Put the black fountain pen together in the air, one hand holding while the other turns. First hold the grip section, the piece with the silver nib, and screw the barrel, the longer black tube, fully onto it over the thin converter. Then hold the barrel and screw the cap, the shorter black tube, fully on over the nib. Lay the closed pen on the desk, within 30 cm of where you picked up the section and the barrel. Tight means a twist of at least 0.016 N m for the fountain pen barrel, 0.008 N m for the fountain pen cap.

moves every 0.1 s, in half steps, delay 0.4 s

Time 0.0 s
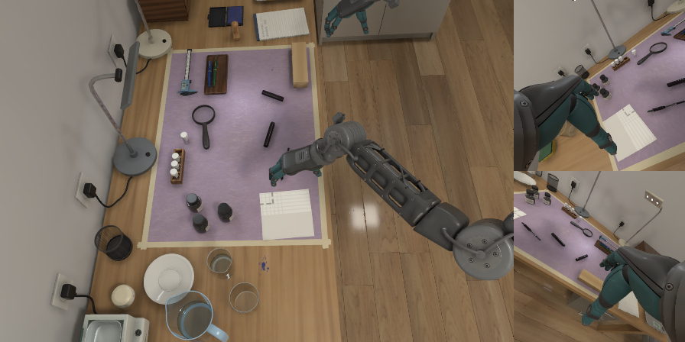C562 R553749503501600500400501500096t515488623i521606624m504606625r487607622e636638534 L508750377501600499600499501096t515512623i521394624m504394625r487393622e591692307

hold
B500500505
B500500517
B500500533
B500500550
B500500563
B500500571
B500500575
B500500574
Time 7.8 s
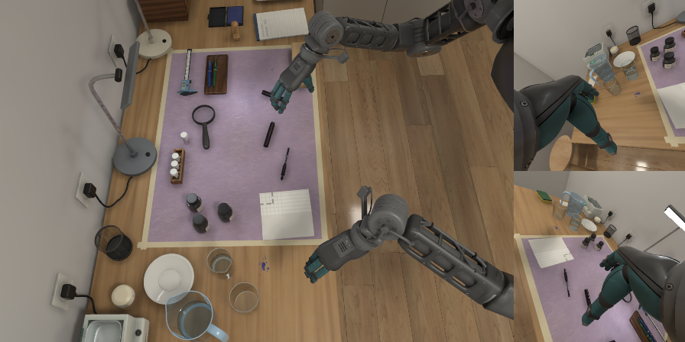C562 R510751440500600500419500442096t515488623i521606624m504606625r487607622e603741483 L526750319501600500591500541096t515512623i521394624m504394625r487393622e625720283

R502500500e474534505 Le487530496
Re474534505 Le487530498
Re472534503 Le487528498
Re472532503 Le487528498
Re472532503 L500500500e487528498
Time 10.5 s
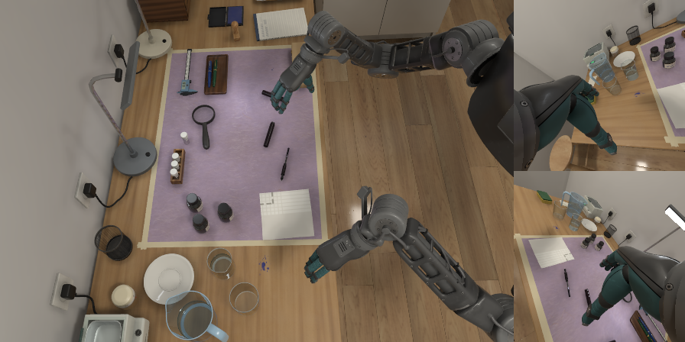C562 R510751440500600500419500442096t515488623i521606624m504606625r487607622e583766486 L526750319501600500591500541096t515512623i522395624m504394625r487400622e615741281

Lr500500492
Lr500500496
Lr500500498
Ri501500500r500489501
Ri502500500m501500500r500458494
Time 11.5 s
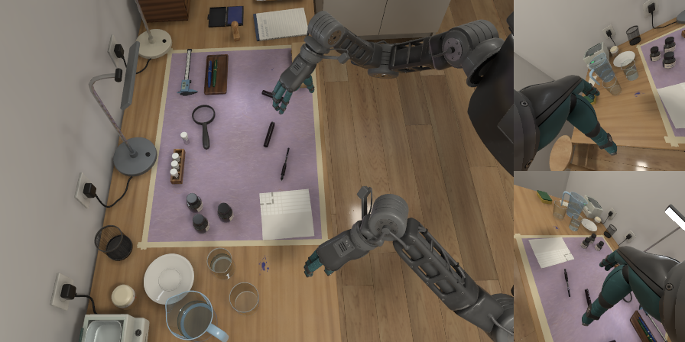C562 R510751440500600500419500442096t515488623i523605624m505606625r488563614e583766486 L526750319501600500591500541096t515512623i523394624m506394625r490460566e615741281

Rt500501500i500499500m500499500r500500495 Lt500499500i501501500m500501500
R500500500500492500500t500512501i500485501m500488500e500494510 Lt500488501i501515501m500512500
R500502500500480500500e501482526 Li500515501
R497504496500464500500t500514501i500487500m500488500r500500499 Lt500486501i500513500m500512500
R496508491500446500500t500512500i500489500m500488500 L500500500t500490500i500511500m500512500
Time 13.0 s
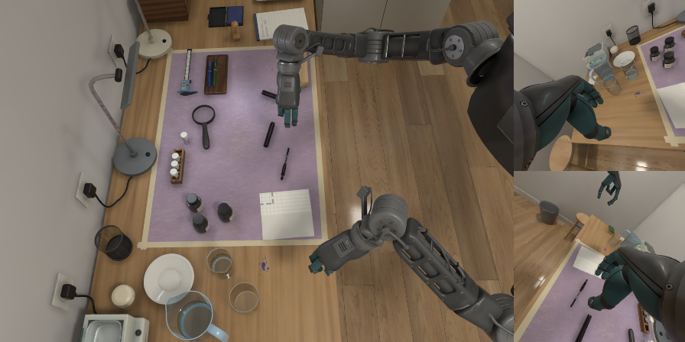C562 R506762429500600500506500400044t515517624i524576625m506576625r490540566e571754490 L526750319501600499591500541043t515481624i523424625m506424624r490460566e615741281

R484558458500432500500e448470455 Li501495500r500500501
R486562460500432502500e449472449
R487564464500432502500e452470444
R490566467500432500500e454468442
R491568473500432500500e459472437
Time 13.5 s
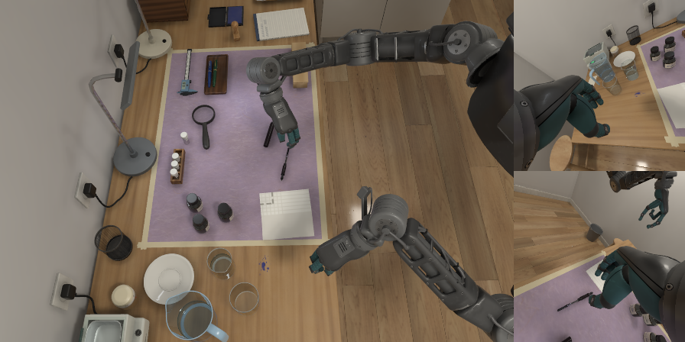C562 R502775419501600500561500421043t515518624i524576625m506576625r490540566e558746482 L526750319501600500591500541047t515484625i524422625m506422625r490460566e615741281

R491572477500432502500e465478434
R495566485500444502500e476490441
R496558491500466502500
R500540498500484500500
R500520500
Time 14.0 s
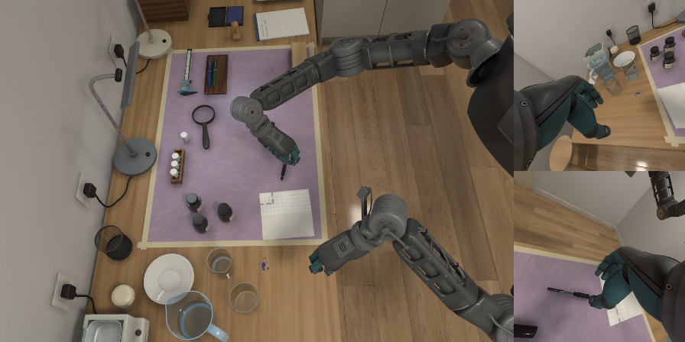C562 R499790412500600500593500463043t515518624i524576625m506576625r490540566e547739466 L526750319501600500591500541048t514485625i524422625m506422625r490460566e615741281

hold
hold
hold
hold
R502504500
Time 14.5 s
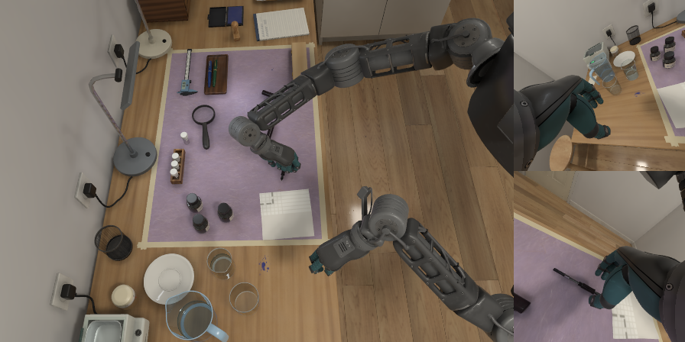C562 R499799411500600500598500479043t515518624i524576625m506576625r490540566e546740460 L526750319501600500591500541048t514485625i524422625m506422625r490460566e615741281

R504508497
R506512497500498500500
R506512497
R504512499500496500500
R504512499t500505500i500495500m500495500
R504512499
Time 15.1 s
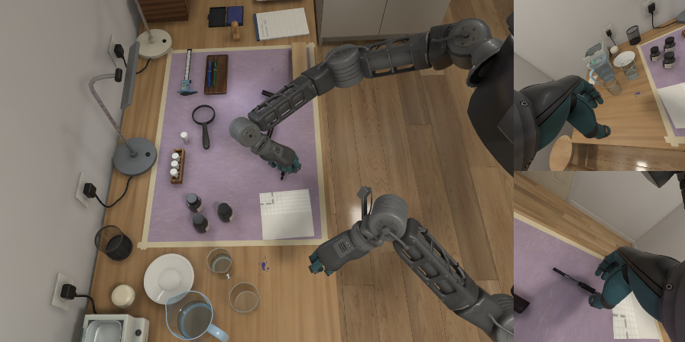C562 R499800411500600500598500479043t515518624i524576625m506576625r490540566e546740460 L526750319501600500591500541048t514485625i524422625m506422625r490460566e615742281

R506510499500498502500t500505500i500495500
R504510497t500504500i500495500m500495500
R504510497500498500500t500504500i500496500
R504512499t499500500i500499500m501500500
R504510499500498500500t500505499i500498499m500498499r500500498
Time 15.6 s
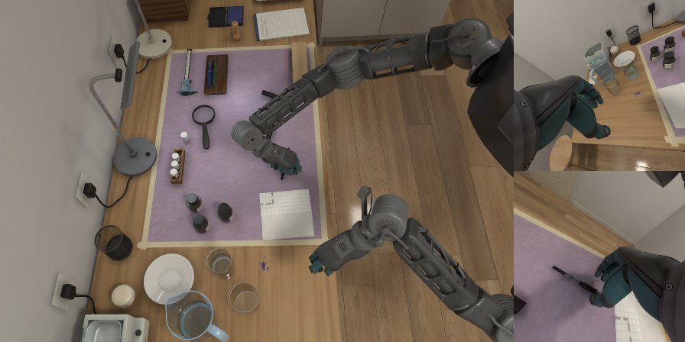C562 R500803410500600500598500481034t515522624i524571625m506571625r490540566e547741460 L526750319501600500591500541048t514485625i524422625m506422625r490460566e615742281

R502512500t500499500i500501500m501500500r500500499
R500510500t500504500i500498500m500497500r500500499
R498512500t500503500i500498500m500498500r500500497
R498512500t500504499
R500512500t500499500i500501500m500501500r500500501
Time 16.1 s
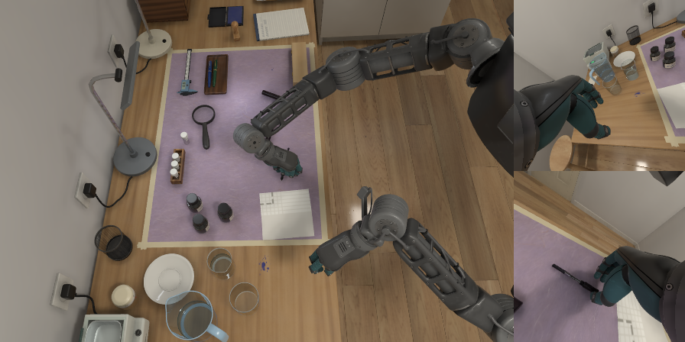C562 R501806410500600500598500483026t515527624i524567625m506568625r490540565e547742459 L526750319501600500591500541048t514485625i524422625m506422625r490460566e615741281

R500510500r500500503
R500500500t500497501i500502501
Rt500497501m500501501
hold
hold
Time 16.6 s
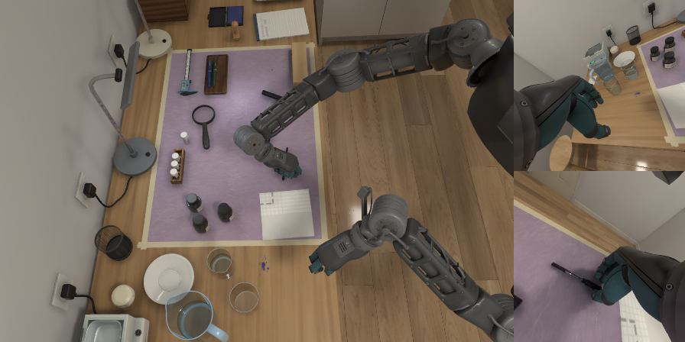C562 R501808410500600500598500483022t515529624i524566625m506566625r490540565e547743458 L526750319501600500591500541048t514485625i524422625m506422625r490460566e615741281

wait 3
Rt500506500i500495500m500494500
hold
Ri500494500m500494500
Rt500505500i500494500m500494500
Rt500504500i500494500m500494500
R500502502t500504500i500493500m500494500
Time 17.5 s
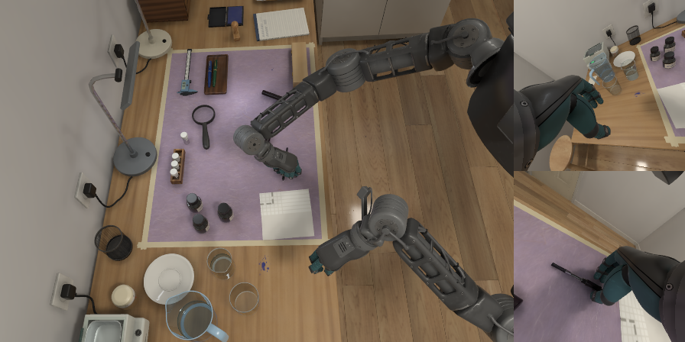C562 R501807410500600500598500483019t515530625i524565626m507563626r490540566e547743459 L526750319501600500591500541048t514485625i524422625m506422625r490460566e615741281

Rt500500499i500493499m500499499
Rt500502499i500495499m500498499
Rt500507498i499497499m500496498r500500499
Rt501510498r500500497
Rt501509498i499498499
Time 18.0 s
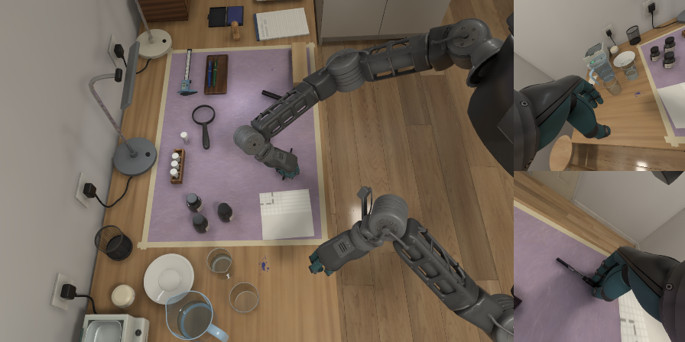C562 R501807410500600500598500483009t515533625i524557626m507557626r490540566e547743459 L526750319501600500591500541048t514485625i524422625m506422625r490460566e615742281

Rr500500497
Rt501507498r500500497
hold
hold
R502478498r500501498
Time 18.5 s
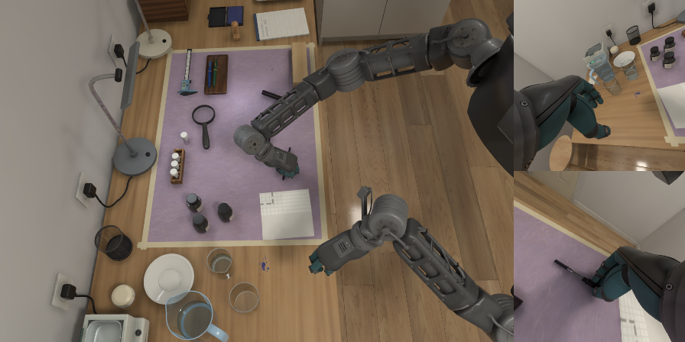C562 R501807410500600500598500483008t515534625i524557626m507557626r490540563e547743459 L526750319501600500591500541048t514485625i524422625m506422625r490460566e615742281

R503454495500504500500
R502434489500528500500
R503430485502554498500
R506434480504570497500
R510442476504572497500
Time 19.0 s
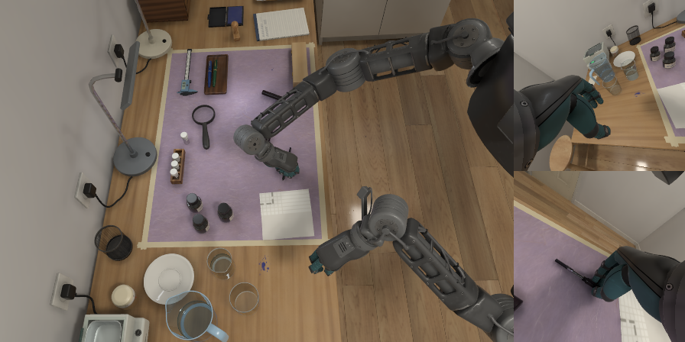C562 R501805410500600500598500482008t515534625i524557626m507557626r490541560e547742460 L526750319501600500591499541048t514485625i524422625m506422625r490460566e615742281

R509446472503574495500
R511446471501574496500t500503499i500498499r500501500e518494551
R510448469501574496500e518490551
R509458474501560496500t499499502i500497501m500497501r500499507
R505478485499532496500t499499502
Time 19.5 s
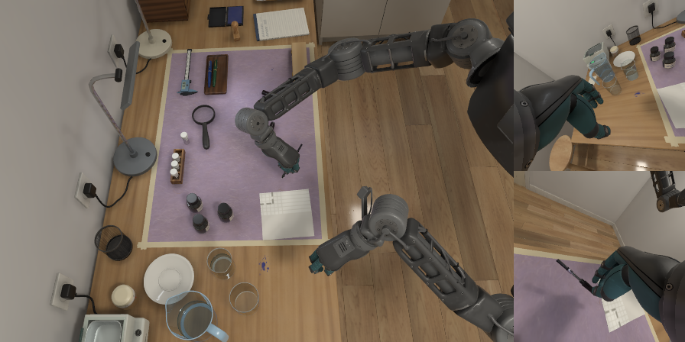C562 R503789405501600503578501438000t516540623i524555625m507554624r490541559e550741471 L526750319501600500591500541048t514485625i524422625m506422625r490460566e615742281

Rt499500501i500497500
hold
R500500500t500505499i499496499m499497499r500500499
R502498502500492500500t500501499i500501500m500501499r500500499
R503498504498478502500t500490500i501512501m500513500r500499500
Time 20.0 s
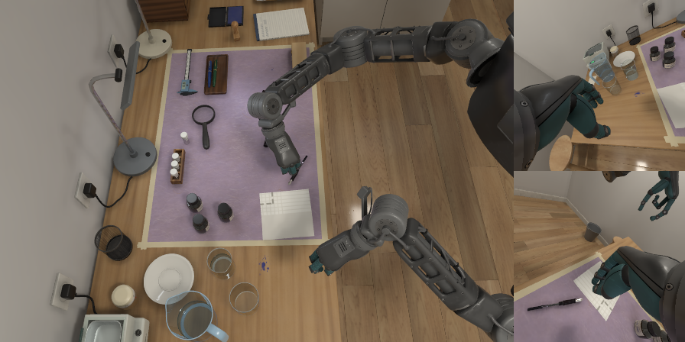C562 R505779399505600503542500409000t515540624i524552626m507551625r490540565e553740479 L526750319501600500591499541048t514485625i524422625m506422625r490460566e615742281

R508504511499460504500t500479500i502518500m500520500r500500501
R514514522497442505500t500478500i501522500m500523500
R519548527497436505500i499516499m500515500
R517588523497438505500
R511600516498456502500t500498500
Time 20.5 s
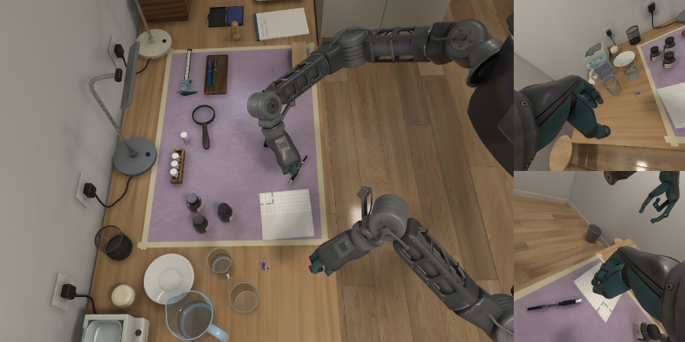C562 R505779400504600502551500414006t515536624i524556626m507557625r490540565e552740477 L526750319501600500591500541048t514485625i524422625m506422625r490460566e615742281

R505578507498476502500
R500544502
hold
hold
hold
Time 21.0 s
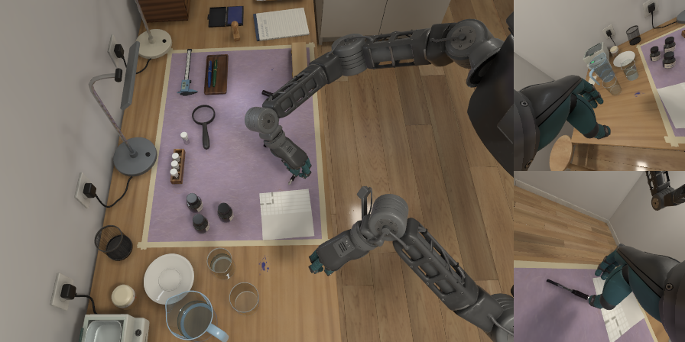C562 R509795405501600500584500446044t515517624i524576625m507576625r490540566e552744472 L526750319501600500591499541048t514485625i524422625m506422625r490460566e615742281

hold
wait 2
R500502500500498500500
R498508502
R498512502500496498500
R498512502500496498500t500503500i500498500m500498500
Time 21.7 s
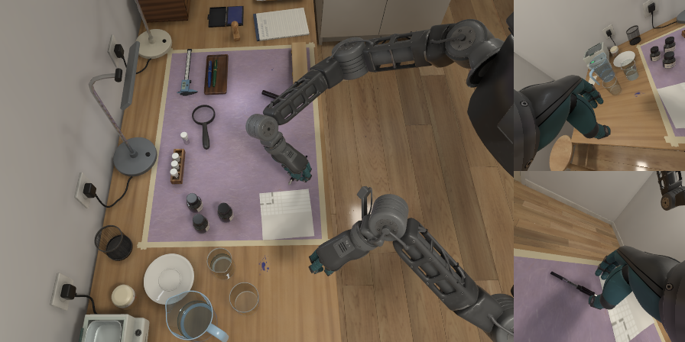C562 R509799405500600500585500447044t515517624i524576625m507576625r490540566e552745472 L526750319501600500591500541048t514485625i524422625m506422625r490460566e615742281

R498510500500496500500t500505500i500496500m500495500
R496510503500496500500t500505500i500496500
R498512502500496500500t500504500i500496500m500495500
R498512502500496500500t500504500i500496500m500495500
R498512502500496500500i500496500
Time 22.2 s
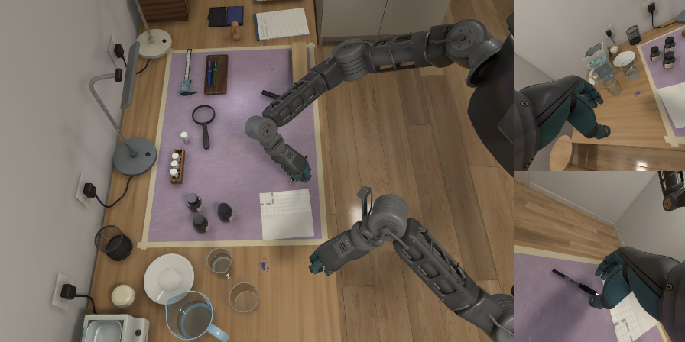C562 R508801405500600500586500450040t515520624i524574625m507574625r490540566e552746470 L526750319501600500591500541048t514485625i524422625m506422625r490460566e615742281

R498512502t500499500i500501500m499500500
R500510500t500504500i500498500m500498500r500500499
R500512500t500499500i500501500m500499500r500499500
R500512500t500504499i500497499m500497499r500500499
R500512500t499500500i500501500m500500501r500500501
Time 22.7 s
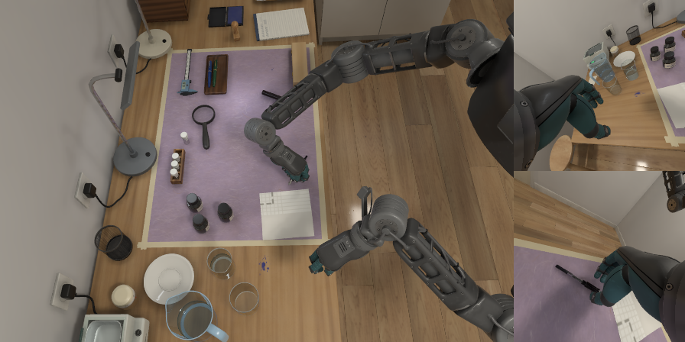C562 R508804406501600500588499452029t515525624i524569625m506568625r490540566e552746469 L526750319501600500591500541048t514485625i524422625m506422625r490460566e615742281

R500510500t500505499i500498500m500498499r500501499
R500510500t500505499r500500497
R500510500t500499501i500500501m500501500r500500499
R500510500t500499500i500501500m500501500r500500501
R500500500t500496501i500500501m500502501
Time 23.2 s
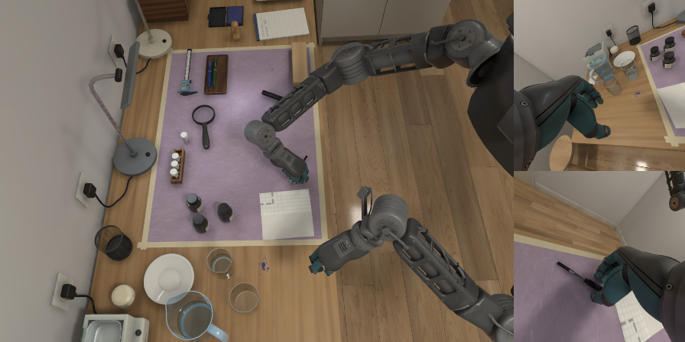C562 R508807406501600500588499452024t515528624i524568625m506566625r490540565e552747468 L526750319501600500591500541048t514485625i524422625m506422625r490460566e615742281

Rr500500502
Rt500496501
Rt500499500
hold
hold
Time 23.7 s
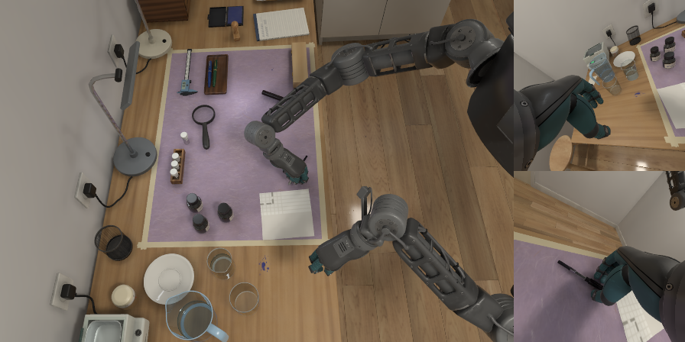C562 R508807406501600500588499452025t515527624i524567626m506567625r490540566e552747468 L526750319501600500591500541048t514485625i524422625m506422625r490460566e615742281

hold
Rt500504500i500494499m500495500
hold
Ri500494500m500495500
Rt500504500i500496500m500495500
Rt500504500i500496500m500495500
Rt500504500i500494500m500495500
Rt500504500i500495500m500495500
Rt500505500i500495500m500495500
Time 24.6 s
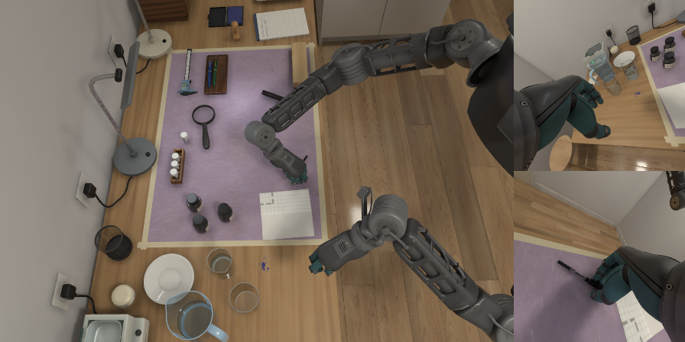C562 R508807406501600500588499452017t515529624i524561625m506562625r490540566e552747468 L526750319501600500591500541048t514485625i524422625m506422625r490460566e615742281

Rt499500500i500499500m500497500
Rt500505499i499497499m500498499r500500499
Rt500507498i499496498m500498498r500500497
Rt501509498i499495499m500497498
Rr500500497
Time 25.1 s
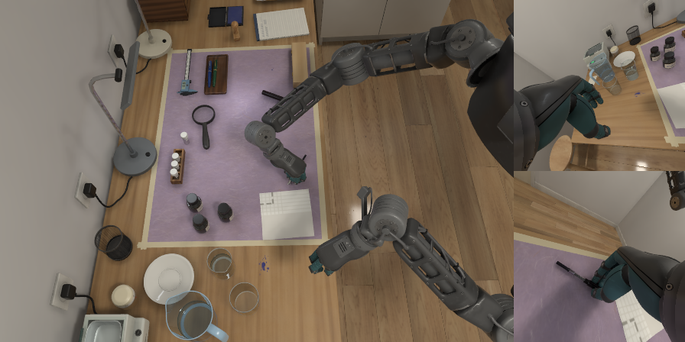C562 R508807406501600500588499452009t515532625i524556626m506556626r490540566e552747468 L526750319501600500591500541048t514485625i524422625m506422625r490460566e615742281

Rr500500497
hold
Rm499496499r500501497
R500500500
R500496500
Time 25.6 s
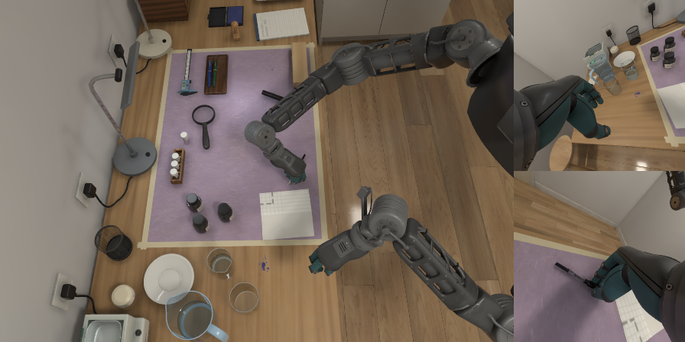C562 R508807406500600500588500452008t515532625i524555626m507555625r490540563e552747468 L526750319501600500591500541048t514485625i524422625m506422625r490460566e615742281

R500488500
R500480500
R500472500
R500468500
R500472500
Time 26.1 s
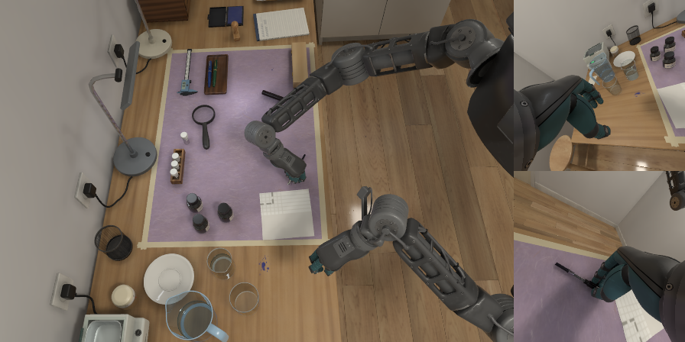C562 R508806406501600500588499452008t515532625i524555626m506555626r490541559e552747468 L526750319501600500591500541048t514485625i524422625m506422625r490460566e615742281

R500484500
hold
hold
hold
R500492500500510500500
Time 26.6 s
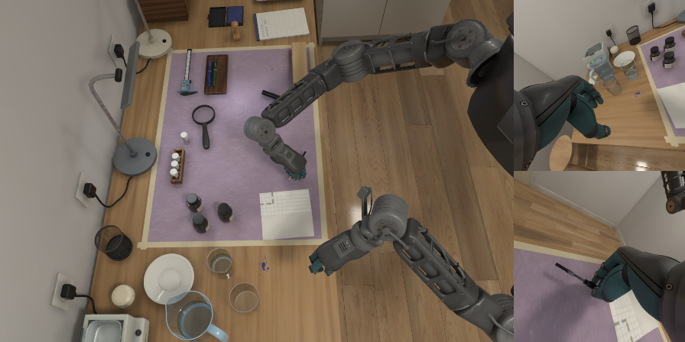C562 R508800406500600500588500452008t515532625i524555626m506555626r490541559e552745470 L526750319501600500591500541048t514485625i524422625m506422625r490460566e615742281

R500482498502524500500
R501468496504544497500
R502460491504556497500
R502452487501564496500
R503452483501566496500
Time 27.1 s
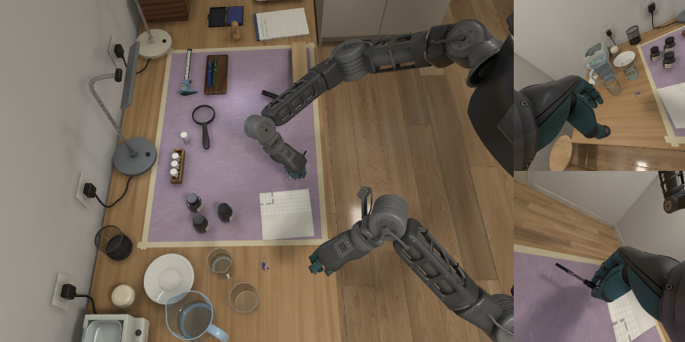C562 R508798406500600500584500446008t515532625i524555626m506555626r490541559e552745471 L526750319501600500591500541048t514485625i524422625m506422625r490460566e615742281

R504452479501566496500
R507452474501566496500e516482542
R506450470499566496500e514480538
R508450468499566494500e510480533
R507452464499564494500
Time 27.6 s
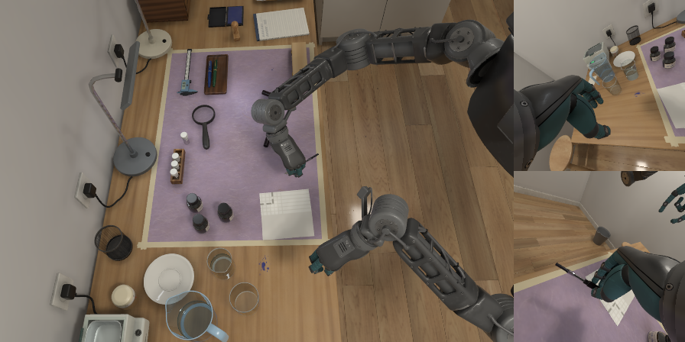C562 R509787402504600502545500411008t515532625i524555626m506555626r490541559e557744482 L526750319501600500591499541048t514485625i524422625m506422625r490460566e615742281

R509452462499564494500
R508452460499566494500
R511454461497566494500
R511456461493564497500
R511458461490564500500
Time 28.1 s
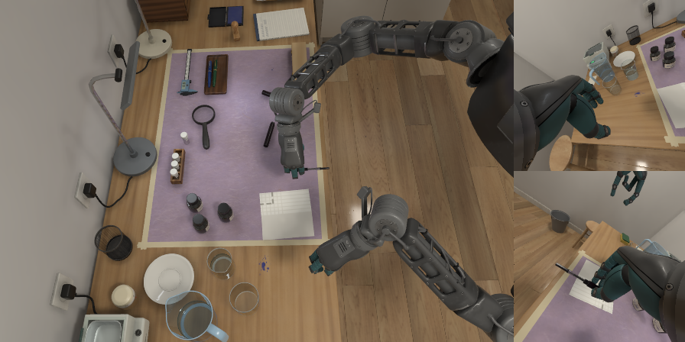C562 R511775394508600499490500400008t515532625i524555626m506555626r490541559e559739489 L526750319501600500591499541048t514485625i524422625m506422625r490460566e615742281

R510464466481560508500
R513470471472554516500
R514476477468550523500
R516476477468550527500
R513476473471550530500
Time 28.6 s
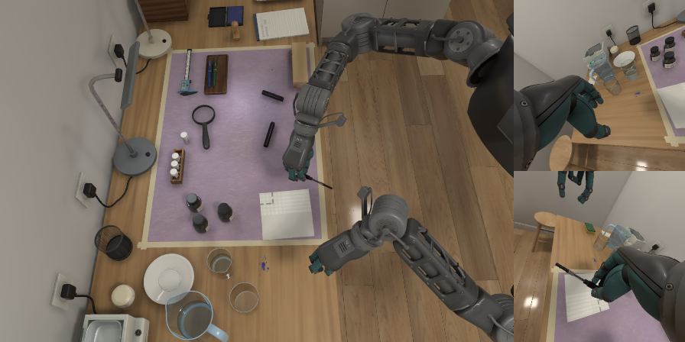C562 R513764384505599488439493421008t515532625i524555626m506555626r490541559e559738490 L526750319501600500591500541048t514485625i524422625m506422625r490460566e615742281

R513476471474552534500
R513480471476552535500
R513480473479552537500
R511482473481550540500
R513482471484544544500
